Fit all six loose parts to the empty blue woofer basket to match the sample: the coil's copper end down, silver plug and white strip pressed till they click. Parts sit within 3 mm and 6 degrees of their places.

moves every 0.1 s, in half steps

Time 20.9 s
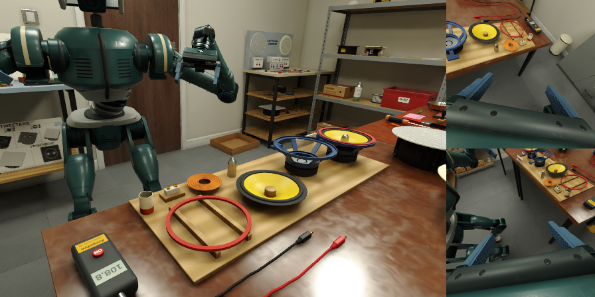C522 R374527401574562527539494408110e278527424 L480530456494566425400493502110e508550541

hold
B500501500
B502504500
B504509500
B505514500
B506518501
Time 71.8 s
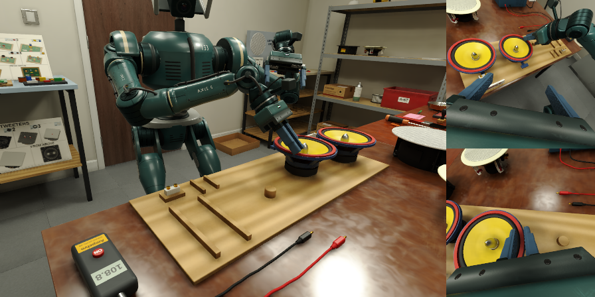C522 R549559394560571464448500414016e444542417 L553530467495566425400493501110e580550552

R495490498500502500537
R483476494
R457476488498506499500 L500504489500504500460
R424494479499510497500 L501512472501510498460
R399512472499514497500 L503522449502518496460
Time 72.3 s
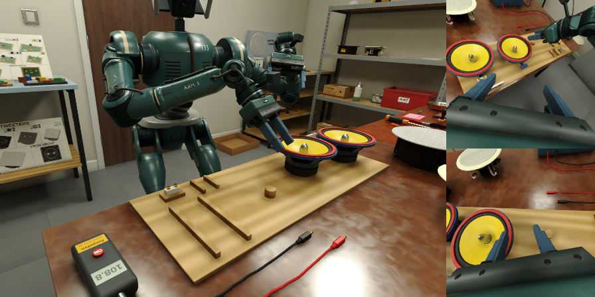C522 R537556391559570460443500418053e437542414 L554532463492567426400494506095e580550551

R389516468500514500500e402532485 L506530428503526497460
R389516468500514500500 L507536416504532495460
R389518468500514500500 L507540411502534495461
R387518469498514499500 L506540408502534495500
R387518469498514499500 L506540408502534495500
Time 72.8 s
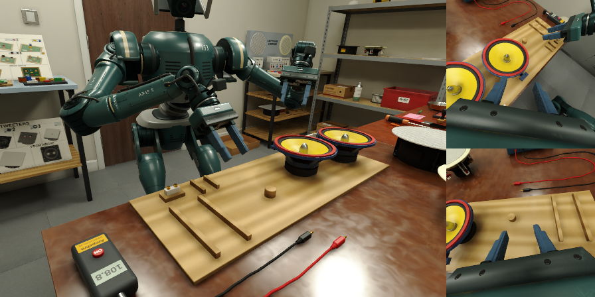C522 R508560383554569452433500425053e411548411 L556541440473570434406497534050e580552535

R388518467498516499500 L508540409502534495500
R388518467500516500500 L508540409502534495500e481506410
R390518471500514500500 L509538412502534495500e479498410
R395522471498514499500 L506536417502532495500e478490416
R414524477498512499500 L506530433502526495500
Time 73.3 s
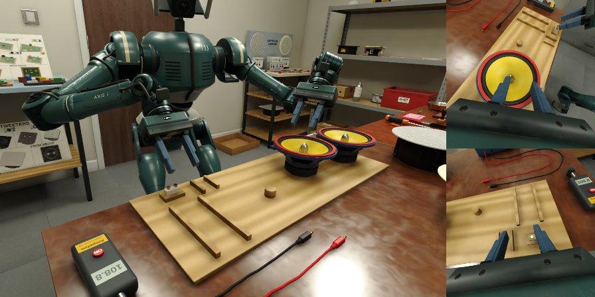C522 R479565375547568444424500435053e384547417 L558551418458573447421499561043e576552512

R439526484500508500500 L506522452502518496500
R467518490500504500500 L504512471501510498500
R486508496 L501506487
hold
hold
hold
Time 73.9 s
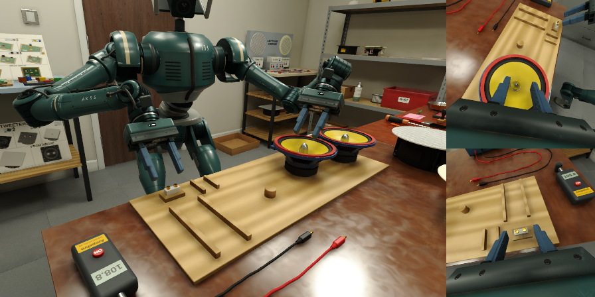C522 R473568374546568443422500437053e376546420 L558554412456574450425500566043e574550505

hold
R510518493 L498516495
R516534488 L496534489
R514538489 L493548486
R505528494 L492550488
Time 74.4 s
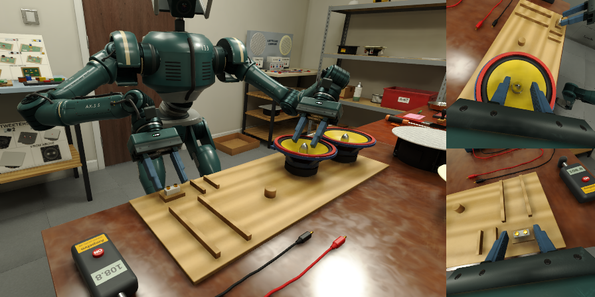C522 R476574372546568443422500437053e378549420 L557560410456574450425500566043e572552505

R501518498 L491550490
L492544492
L495544496
L495550496
L495548498
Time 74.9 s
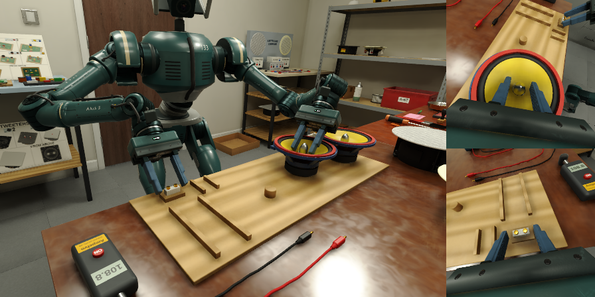C522 R476576372546568443422500437053e378549420 L557565409455572447425501566040e571555506

hold
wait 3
R502502495
hold
R504504495
hold
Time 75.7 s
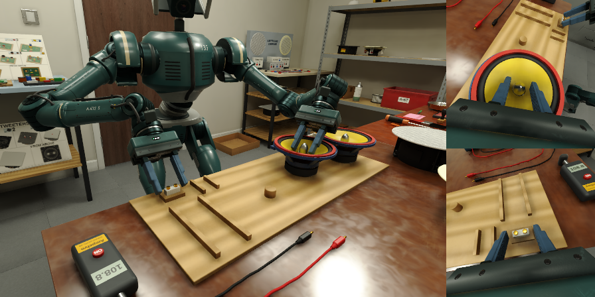C522 R476576371546568443422500437053e378550420 L557565409455572447425501566041e571555506

hold
R501502498500502500473 L494546499508500497475
hold
R502504496
hold
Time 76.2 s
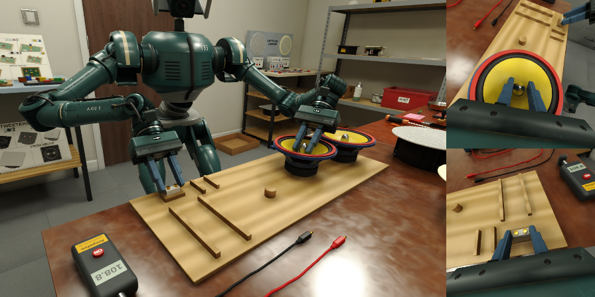C522 R476576371546568442422500438034e378550420 L557565409455572447425501566026e571555506

hold
R501504498
R501502498
R501490498502500501490
R504478500
R514476508 L493548501
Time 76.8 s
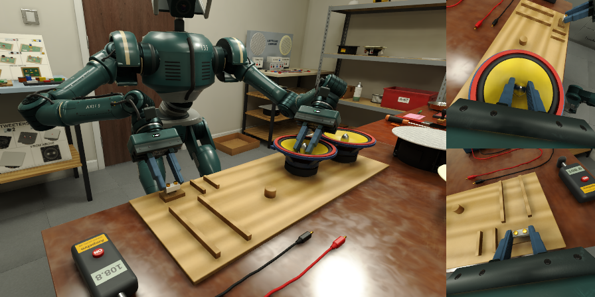C522 R476573372546568442422500438033e379549420 L557565409455572447425502566025e571555506

R526482520 L493552501
R544486539
R562488558
R574488570e576528488
R578488574e586528490
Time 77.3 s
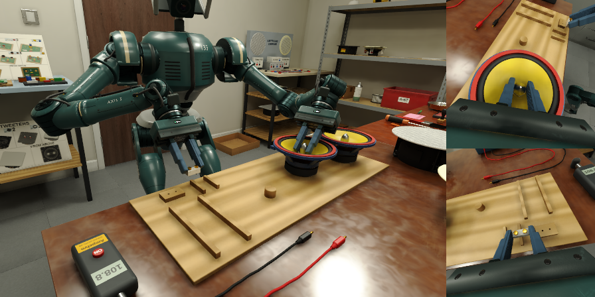C522 R488568384546568442422500438033e391552417 L557565408456572446424502565025e571555506

R580490575e591524492
R579488577500498500500e596518497
R579488577
R579488577
R580488575502500501500
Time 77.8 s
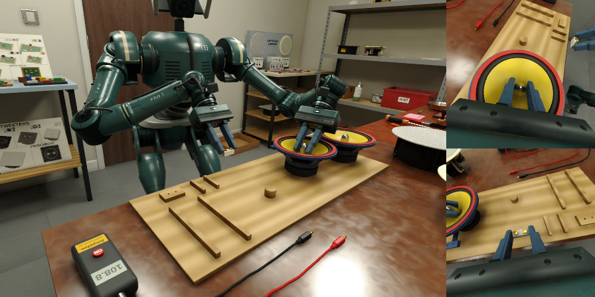C522 R506565403546567442422500437033e417557416 L557565408456572446424502566025e571556506

R580488575
R579488577
R578490576
R575492568
R570496560e577494539
